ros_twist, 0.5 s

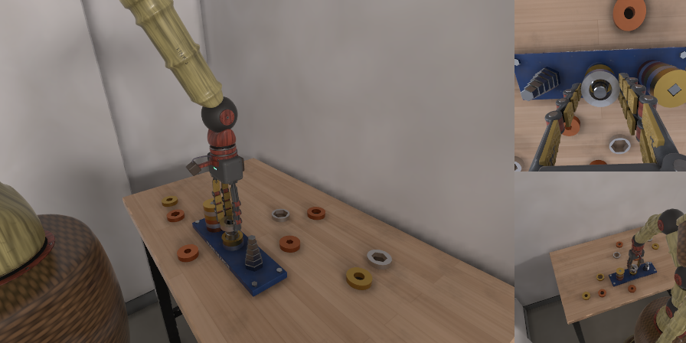R 471 -151 104, -1 1 -100, 31 95 1, 56. Base. Camera 3 -643 533, 70 58 -41, 62 -79 -6

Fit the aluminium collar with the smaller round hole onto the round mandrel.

twist: {linear: {x: 0.000, y: 0.000, z: -0.050}, angular: {x: 0.00, y: 0.00, z: 0.00}}
gripper: {position: 0.040}
cmd_vel: {linear: {x: 0.000, y: 0.000}, angular: {z: 0.000}}
